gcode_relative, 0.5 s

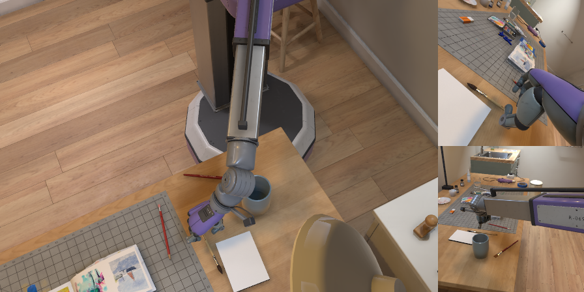R 638 -483 61, 0 1 -100, 1 -100 -1, 14, tips 17 25 104, 17 71 105, 6 36 87, -9 32 78, -19 32 71. Camera 1094 -605 1337, -47 19 -86, 44 90 -4

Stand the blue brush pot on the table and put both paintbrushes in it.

G91 G1 X0.6 Y-1.6 Z-4.4 A0.0 B0.0 C0.2 S2.0
M100 (thumb) 0.3 5.5 -1.4
M100 (index) 1.7 -6.3 -2.1
M100 (middle) 0.5 -0.6 -1.6
M100 (ring) 0.5 -1.1 -1.7
